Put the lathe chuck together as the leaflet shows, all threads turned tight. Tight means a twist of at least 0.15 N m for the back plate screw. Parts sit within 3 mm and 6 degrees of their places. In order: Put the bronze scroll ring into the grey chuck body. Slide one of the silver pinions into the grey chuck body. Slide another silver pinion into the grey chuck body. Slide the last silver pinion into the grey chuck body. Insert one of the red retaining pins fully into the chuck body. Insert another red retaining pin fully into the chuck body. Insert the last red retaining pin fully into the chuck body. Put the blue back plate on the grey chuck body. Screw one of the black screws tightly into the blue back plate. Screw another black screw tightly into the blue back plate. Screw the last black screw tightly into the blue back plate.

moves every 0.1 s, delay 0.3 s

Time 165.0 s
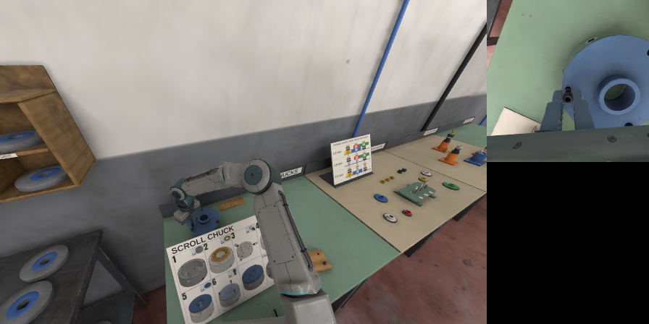C532 R441672375500600500550500587012e515576345

R500508500
hold
R500501500
hold
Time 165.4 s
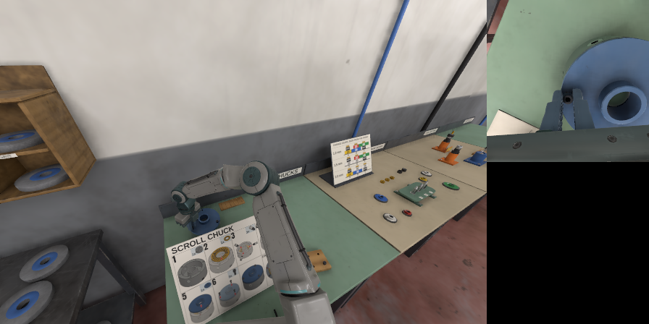C532 R441676375500600500548500588012e514578346

hold
R500501500500509500500
R500501500500521500500
R500501500500537500500
R500501499500550500500
R500501499500558500500
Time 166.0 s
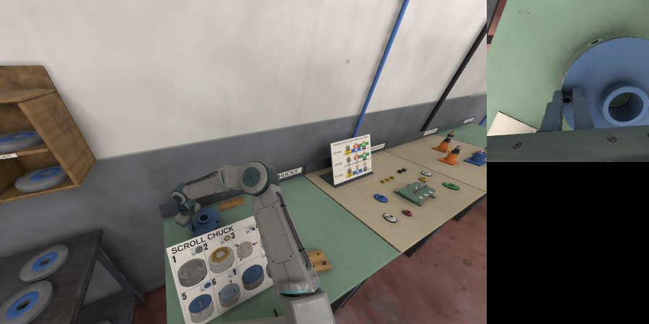C532 R441676375500600500555500583012e513578346

R500501499500560499500
R500501499500560499500
R500501499500560500500
R500501499500560500500
